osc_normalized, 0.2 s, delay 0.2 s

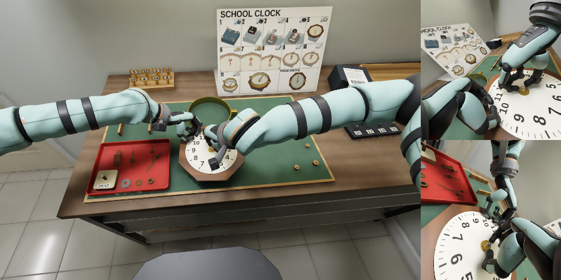R 441 -45 68, 2 -1 -100, 88 47 1, 5, tips 10 26 89, 15 50 91, 5 38 53. L 484 4 64, -34 -36 -87, -71 70 -1, 0, tips 14 -31 90, 16 -48 92, 5 -37 62. Base. Head -5 46. Camera 148 -8 520, 58 -6 -81, -8 -100 1

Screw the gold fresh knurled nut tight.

[0.005, -0.004, 0.073, 0.003, 0.003, 0.019, 0.67, -0.003, -0.013, 0.002, -0.003, 0.020, 0.000, 0.000, 0.000, 0.000, 0.000, 0.000, 0.000, 0.000, 0.000, 0.000, 1.00, 0.000, 0.000, 0.000, 0.000, 0.000, 0.000, 0.000, 0.000, 0.000, 0.000, 0.000, 0.000, 0.000, 0.000]
